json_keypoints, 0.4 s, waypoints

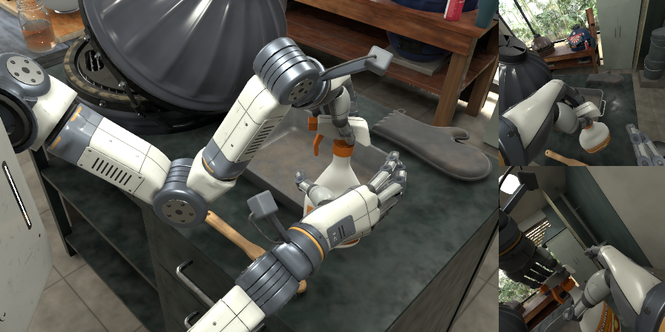R 515 180 310, 11 99 -9, 95 -8 29, 96, tips 15 -21 118, 21 115 119, 4 115 120, -13 116 116, -28 113 96. L 526 250 333, 39 7 -92, -18 -97 -15, 18, tips 16 -26 125, 21 -60 125, 4 -58 125, -12 -55 122, -28 -55 109. Camera 383 -371 781, -1 76 -65, 100 1 0
{"right": {"points": [501.6, 61.0, 320.8, 459.9, 184.6, 293.5, 570.4, 175.0, 327.3], "thumb": [15.1, -20.6, 117.9], "index": [21.0, 114.9, 119.1], "middle": [3.9, 115.1, 120.0], "ring": [-12.6, 115.7, 116.3], "little": [-28.3, 113.3, 95.8]}, "left": {"points": [479.0, 242.5, 442.8, 522.9, 231.8, 330.0, 529.7, 268.7, 335.6], "thumb": [16.0, -25.9, 124.7], "index": [20.9, -60.1, 125.4], "middle": [4.1, -57.7, 125.4], "ring": [-12.4, -55.0, 122.0], "little": [-27.8, -55.4, 109.4]}}

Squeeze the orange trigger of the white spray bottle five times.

{"right": {"points": [502.2, 68.2, 323.8, 460.8, 191.9, 296.4, 571.3, 182.0, 330.4], "thumb": [14.7, -21.1, 117.9], "index": [20.9, 114.8, 118.7], "middle": [3.9, 115.3, 120.0], "ring": [-12.7, 115.7, 116.3], "little": [-28.2, 113.7, 95.7]}, "left": {"points": [478.8, 241.6, 445.7, 524.0, 239.8, 333.9, 527.4, 262.1, 337.3], "thumb": [17.4, -61.8, 110.6], "index": [20.0, -40.8, 117.4], "middle": [4.7, -47.4, 120.4], "ring": [-11.6, -49.6, 119.9], "little": [-27.7, -55.4, 109.4]}}
